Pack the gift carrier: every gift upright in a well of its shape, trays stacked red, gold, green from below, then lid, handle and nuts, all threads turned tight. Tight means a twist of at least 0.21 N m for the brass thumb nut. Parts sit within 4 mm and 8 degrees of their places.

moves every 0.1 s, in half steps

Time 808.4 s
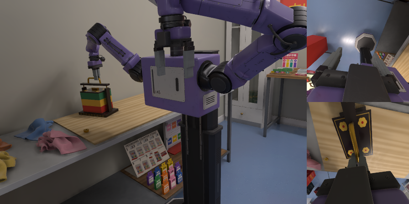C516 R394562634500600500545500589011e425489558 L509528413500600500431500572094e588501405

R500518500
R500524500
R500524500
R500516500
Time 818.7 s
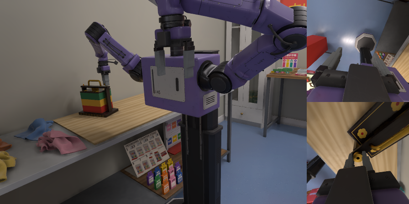C516 R410571626500600500445500583027e424488548 L509528413500600500431500572094e588501405

R500502500
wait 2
R500500500501544502500e491508496
R500500500501590502500
R500500500500628500500e480520491
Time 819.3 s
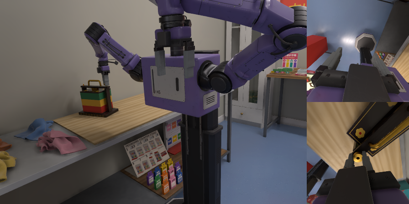C516 R411571626500600500462500592027e423489548 L509528413500600500431500572094e588501405

R500500500500638500500
R500500500500642500500e481522493
R500500500501642502500
R500500500500642500500e484520493
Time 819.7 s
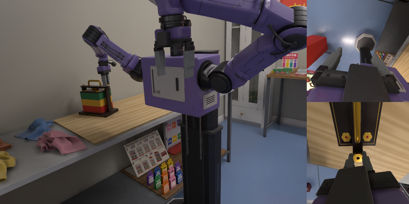C516 R411571626500600500539500592027e421492546 L509528413500600500431500572094e588501405

R500500500500642500500
R500500500500642500500e485518495
R500500500500642500500
R500500500500642500500e488516496
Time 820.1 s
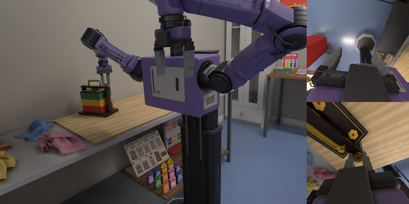C516 R410571626500600500594500535027e419495546 L509527413500600500431500572094e588501405

R500500500500642500500
R501500502500642500500e490516495
R501500502500638500500
R501500502500612500500
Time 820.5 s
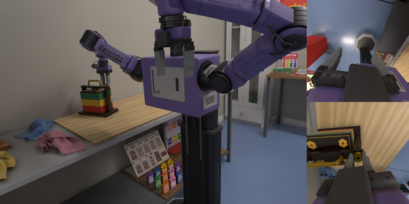C516 R410571626500600500590500457027e417497545 L509528413500600500431500572094e588501405

R501500502500584500500
R501500502500560500500e493506497
R501500502500550500500
R500500500500548500500
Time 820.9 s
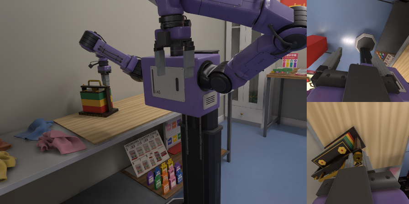C516 R410571626500600500564500423027e416498545 L509528413500600500431500572094e588501405

R500500500500552500500
R500500500500578500500e496506498
R501500502500606500500
R501500502500628500500e493512497
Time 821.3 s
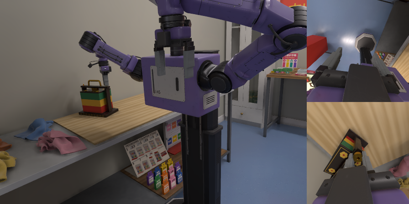C516 R410571626500600500529500404027e416499545 L509528413500600500431500572094e588501405

R501500502500638500500
R501500502500642500500e493510497
R502500499500636500500
R502500499500598500500
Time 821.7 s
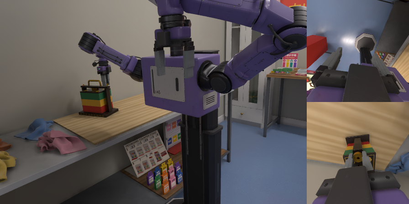C516 R410571626500600500452500412027e415500544 L509528413500600500431500572094e588501405

hold
hold
hold
hold
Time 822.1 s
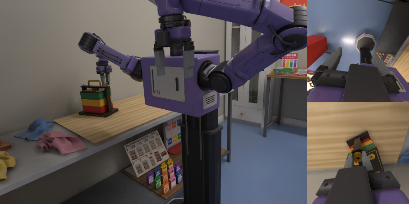C516 R410571626500600500433500426027e415500544 L509528413500600500431500572094e588501405

hold
R502500499500500500512
hold
hold
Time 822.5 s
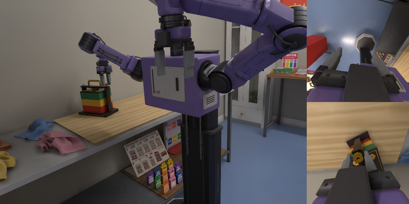C516 R411571626500600500433500426039e415500544 L509528413500600500431500572094e588501405

hold
R498500501500476500500e498504501
R498500501500434500500
R500500500500396500500e501500502
R500498500500372500500
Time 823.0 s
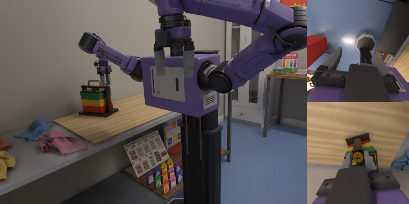C516 R410572626500600500457500410039e415500544 L509528413500600500431500572094e588501405

R500498500500366500500e503496501
R500500500500362500500
R500500500500362500500e503494501
R500500500500362500500
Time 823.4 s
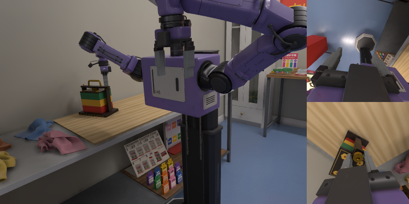C516 R410571626500600500532500405039e416499545 L509528413500600500431500572094e588501405

R500500500500362500500e504494502
R500500500500362500500
R500500500500362500500e506494501
R500500500500364500500
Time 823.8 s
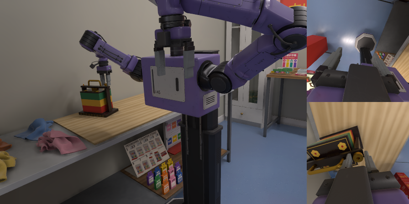C516 R410571626500600500590500456039e417497545 L509528413500600500431500572094e588501405

R502500499500364500500e507490500
R500500500500362500500
R502500499500362500500e508490502
R500500500500362500500
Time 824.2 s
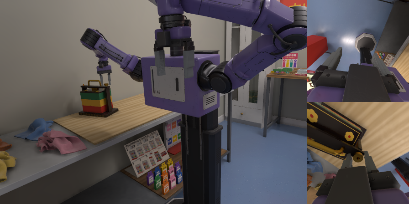C516 R410571626500600500595500532039e419495546 L509528413500600500431500572094e588501405

R500500500500362500500e509488504
R500500500500362500500
R500500500500362500500e509486504
R500500500500362500500
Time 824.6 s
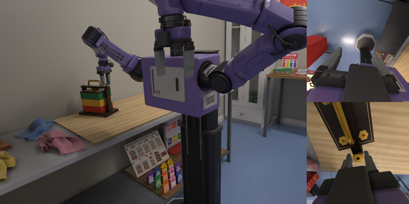C516 R410571626500600500544500590039e420493547 L509528413500600500431500572094e588501405

R500498500500362500500e512486504
R500498500501362502500
R501500502501364502500e516484507
R502500499501364502500
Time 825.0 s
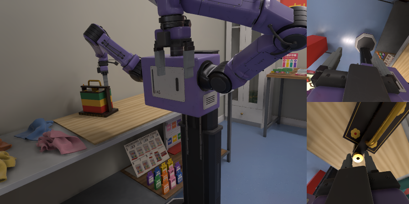C516 R410571626499600499468500595039e423490548 L509528413500600500431500572094e588501405

R503500501502364499500
R500498500502362499500e522478510
R500500500502362499500
R500500500500362500500e522480512
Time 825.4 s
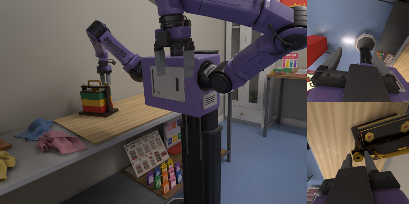C516 R410571626500600500410500545039e427486550 L509528413500600500431500572094e588501405

R500500500500386500500
R500498500500428500500
hold
R499498498500490500500
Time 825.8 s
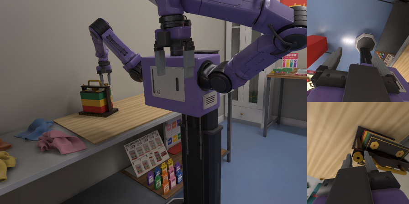C516 R410571626500600500400500495039e429484551 L509528413500600500431500572094e588501405

hold
hold
R500500500500500500461
hold
